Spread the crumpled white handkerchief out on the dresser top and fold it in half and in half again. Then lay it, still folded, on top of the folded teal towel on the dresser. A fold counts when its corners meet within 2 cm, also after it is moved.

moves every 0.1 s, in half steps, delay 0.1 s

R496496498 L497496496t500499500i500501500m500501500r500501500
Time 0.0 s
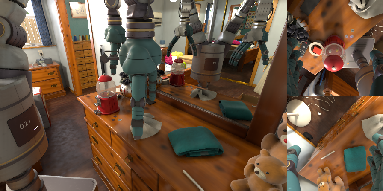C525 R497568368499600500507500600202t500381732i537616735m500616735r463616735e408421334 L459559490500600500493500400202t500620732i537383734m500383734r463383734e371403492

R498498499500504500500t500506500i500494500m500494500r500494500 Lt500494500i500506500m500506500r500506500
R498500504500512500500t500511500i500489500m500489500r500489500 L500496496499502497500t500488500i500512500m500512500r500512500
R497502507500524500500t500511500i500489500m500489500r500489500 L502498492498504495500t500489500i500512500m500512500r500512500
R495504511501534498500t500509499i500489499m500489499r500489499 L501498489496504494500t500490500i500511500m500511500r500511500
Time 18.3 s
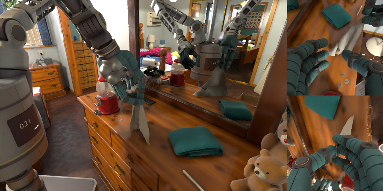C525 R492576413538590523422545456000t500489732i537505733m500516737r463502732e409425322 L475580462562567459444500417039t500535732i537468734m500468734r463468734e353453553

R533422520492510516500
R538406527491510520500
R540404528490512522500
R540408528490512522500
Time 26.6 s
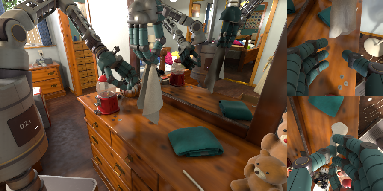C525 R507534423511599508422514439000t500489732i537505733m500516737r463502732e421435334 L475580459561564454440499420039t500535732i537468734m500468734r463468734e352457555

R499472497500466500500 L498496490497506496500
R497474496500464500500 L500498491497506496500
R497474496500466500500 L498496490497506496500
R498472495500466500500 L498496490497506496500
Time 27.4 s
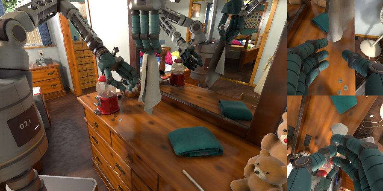C525 R507522423505599513468514406000t500489732i537505733m500516737r463502732e424439331 L476580455559559445432499426039t500535732i537468734m500468734r463468734e351464558

R497480496500476500500 L497496492499504497500
R497484496500482500500 L496496494499504497500
R497490496500490500500 L498496495
hold
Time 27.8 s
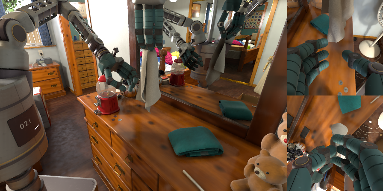C525 R508519423503599514484514402000t500489732i537505733m500516737r463502732e425441332 L476579454559557443430500428039t500535732i537468734m500468734r463468734e351467559

R496496498
hold
hold
hold
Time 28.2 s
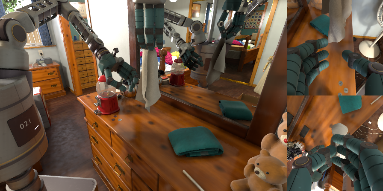C525 R508519423502599514484514402000t500489732i537505733m500516737r463502732e425441332 L476580454559557443430500428039t500535732i537468734m500468734r463468734e351467559

R496496498
R495496497
hold
hold
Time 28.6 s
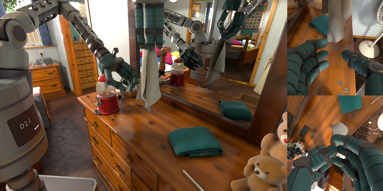C525 R507519423502599514484514402000t500489732i537505733m500516737r463502732e425441332 L476580454559557443430500428039t500535732i537468734m500468734r463468734e351467559

hold
hold
R496496498
hold
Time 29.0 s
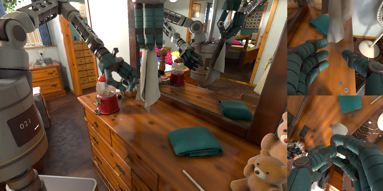C525 R507519423503599514484514402000t500489732i537505733m500516737r463502732e425441332 L476579454559557443430500428039t500535732i537468734m500468734r463468734e351467559

hold
hold
hold
hold
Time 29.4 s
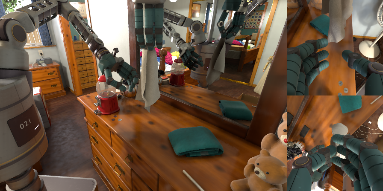C525 R507519423503599514484514402000t500489732i537505733m500516737r463502732e425441332 L476579454559557443430500428039t500535732i537468734m500468734r463468734e351467559

hold
hold
hold
R498496499500508500500 L498496499
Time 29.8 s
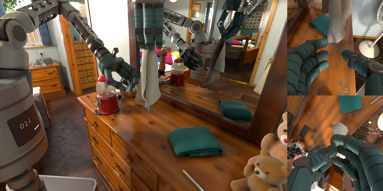C525 R507519423503599514484514402000t500489732i537505733m500516737r463502732e425441332 L476579454559557443430500428039t500535732i537468734m500468734r463468734e351467559

R498496499500516500500
R498496499500528500500 L501496503500498500500
R500496500500538500500 L503494504500496500500
R499494502500546500500 L503494504
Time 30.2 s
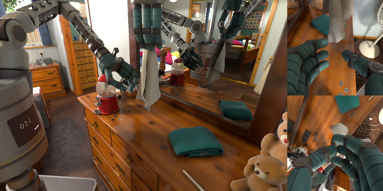C525 R508519423504599513468514406000t500489732i537505733m500516737r463502732e424439332 L477579455559557443431500428039t500535732i537468734m500468734r463468734e351467559

R498496504500550500500 L505494503500496500500
R501496503501554498500 L506494505
R501496503501556498500 L506494505501496498500
R501494503500558500500 L507492503501496498500
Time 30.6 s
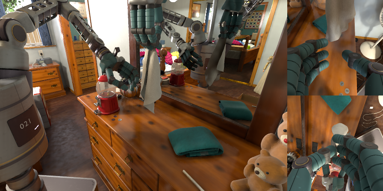C525 R509519425509599510435514426000t500489732i537505733m500516737r463502732e421435335 L478579456561557445433499426039t500535732i537468734m500468734r463468734e351467559

R500496504500558500500 L505492503500496500500
R500496504501558498500 L507494503500496500500
R501496503501558498500 L507496503
R501494503500556500500 L507494503500496500500
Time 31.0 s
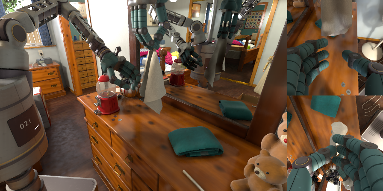C525 R509519426513599506409514462000t500489732i537505733m500516737r463502732e419432340 L480578457562557446435500424039t500535732i537468734m500468734r463468734e351467559

R503496504500556500500 L509494504
R503498504498558499500 L510494502503496499500
R501496503498558499500 L511494501503496499500
R500494504500558500500 L509494500500496500500
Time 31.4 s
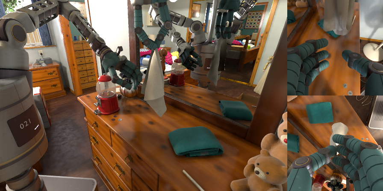C525 R511519427513599499401513504000t500489732i537505733m500516737r463502732e418430347 L483578458564557448437500422039t500535732i537468734m500468734r463468734e352467559

R501496503501556498500 L510494502500496500500
R503498504499556497500 L511494501500496500500
R503498504498558499500 L513494500500496500500
R503496504500558500500 L514494498500496500500
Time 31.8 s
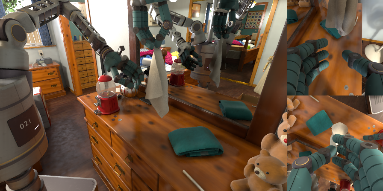C525 R512519428512599493415514551000t500489731i537505733m500516737r463502732e418431358 L486577459565558450439500420039t500535732i537468734m500468734r463468734e355467559

R504496502500558500500 L514496498501496498500
R502496501500556500500 L514494498501496498500
R501496503498556499500 L514494498
R501498503499556497500 L517494497500496500500
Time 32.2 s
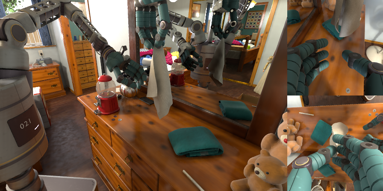C525 R513519429508599489441513580000t500489731i537505733m500516737r463502732e420433364 L490577459566557452441500419039t500535732i537468734m500468734r463468734e356468559

R504498502501556498500 L516496499
R502496501500550500500 L512494497500496500500
R500498500500540500500 L510494498
R500498500498528499500 L506494496
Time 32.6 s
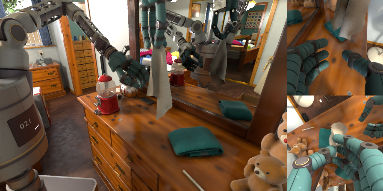C525 R514519429503599487477514596000t500489731i537505733m500516737r463502732e421437371 L494577459567557453443499418039t500535732i537468734m500468734r463468734e359468558

R498496499500518500500 L504496497501498498500
R496496498500510500500
hold
hold
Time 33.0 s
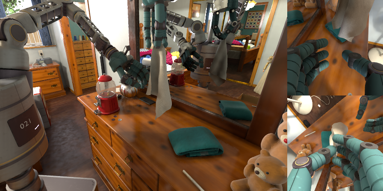C525 R514519430501599486490514598000t500489731i537505733m500516737r463502732e422440374 L495577459568557454444500417039t500535732i537468734m500468734r463468734e360469558

hold
hold
hold
hold
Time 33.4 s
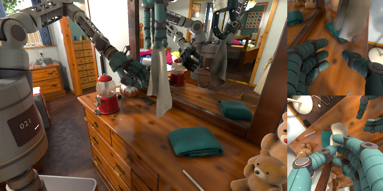C525 R514519430501599486489514598000t500489731i537505733m500516737r463502732e422440374 L495577459568557454444500417039t500535732i537468734m500468734r463468734e360470558

hold
hold
hold
hold
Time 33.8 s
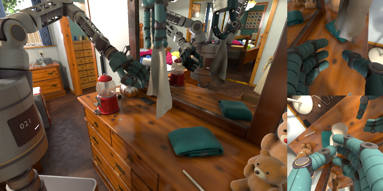C525 R514519430501599486489514598000t500489731i537505733m500516737r463502732e422440374 L495577459568557454444500417039t500535732i537468734m500468734r463468734e360470558

hold
hold
hold
hold
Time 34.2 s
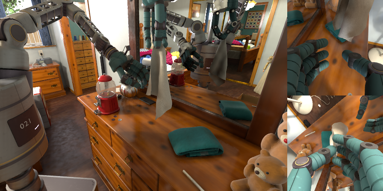C525 R514519430501599486489514598000t500489731i537505733m500516737r463502732e422440374 L495577459568557454444500417039t500535732i537468734m500468734r463468734e360470558

hold
hold
hold
hold
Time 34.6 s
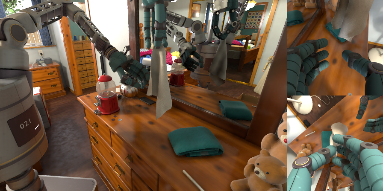C525 R514519430501599486489514598000t500489731i537505733m500516737r463502732e422440374 L495577459568557454444500417039t500535732i537468734m500468734r463468734e360470558

hold
hold
hold
hold
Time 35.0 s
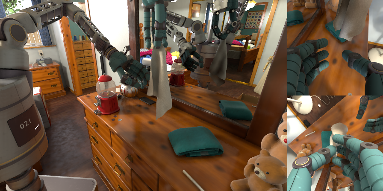C525 R514519430501599486489514598000t500489731i537505733m500516737r463502732e422440374 L495577459568557454444500417039t500535732i537468734m500468734r463468734e360470558

hold
hold
hold
hold
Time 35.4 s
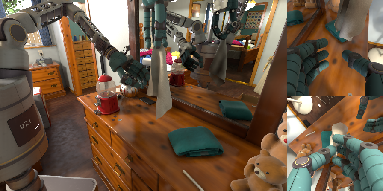C525 R514519430501599486489514598000t500489731i537505733m500516737r463502732e422440374 L495577459568557454444500417039t500535732i537468734m500468734r463468734e360470558

hold
hold
hold
hold
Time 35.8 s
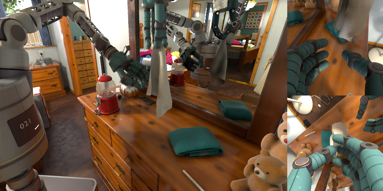C525 R514519430501599486489514598000t500489731i537505733m500516737r463502732e422440374 L495577459568557454444500417039t500535732i537468734m500468734r463468734e360470558

hold
hold
hold
hold
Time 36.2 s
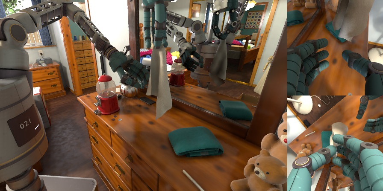C525 R514519430501599486489514598000t500489731i537505733m500516737r463502732e422440374 L495577459568557454444500417039t500535732i537468734m500468734r463468734e360470558

hold
hold
hold
hold
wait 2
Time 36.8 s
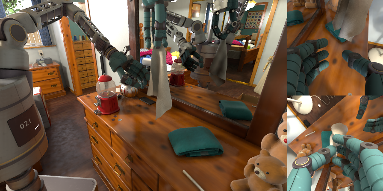C525 R514519430501599486489514598000t500489731i537505733m500516737r463502732e422440374 L495577459568557454444500417039t500535732i537468734m500468734r463468734e360470558

hold
hold
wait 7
R497496496500494500500 L502494496t500495500i500504500m500504500r500504500
R497496496500486500500 L507492494t500494498i500503499m500503499r500503499
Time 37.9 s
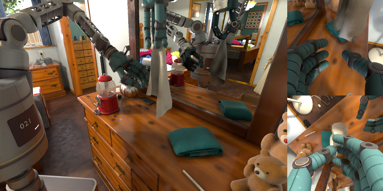C525 R514519430501599486489514598000t500489731i537505733m500516737r463502732e422440374 L495577459568557454444500417038t500535732i537468734m500468734r463468734e360470558

R495496497500478500500 L511492490t500498500i500502500m500502500r500502500
R495496497500476500500 L511492490t500496499i500502500m500502500r500502500
R495496497501474498500 L511492490t500489497i500506499m500506499r500506499
R497496496503474499500 L513490491t500499500i500501500m500501500r500501500
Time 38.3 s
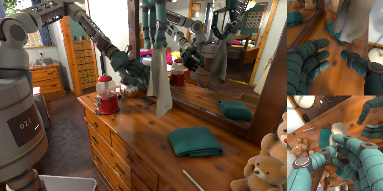C525 R514519430504599486473514595000t500489731i537505733m500516737r463502732e422438373 L498576457568557454444500417030t500530731i537471734m500471734r463471734e363469557

R495494496502476501500 L513490491t500493498i500504499m500504499r500504499
R496496498500476500500 L514492489t500505502i500498501m500498501r500498501
R496496498500474500500 L512492488
R497496496500476500500 L511492490
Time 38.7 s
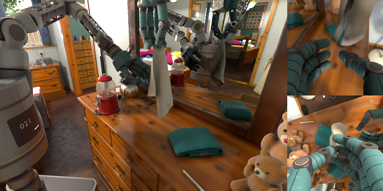C525 R514519430506599487455514588000t500489731i537505733m500516737r463502732e421436369 L501575455568557454444500417024t500526730i537474734m500474734r463474734e367468556

R495496496501480498500 L511492492t500503501
R495496497501484498500 L508494493
R496496498502490501500
R496496498
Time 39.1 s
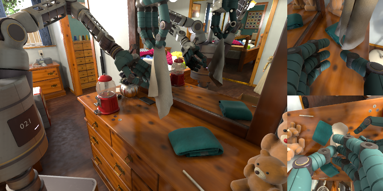C525 R514519430509599489442514580000t500489731i537505733m500516737r463502732e420435366 L504574454568557454444500417029t500530732i537473735m500473735r463473735e370467555

hold
hold
hold
hold
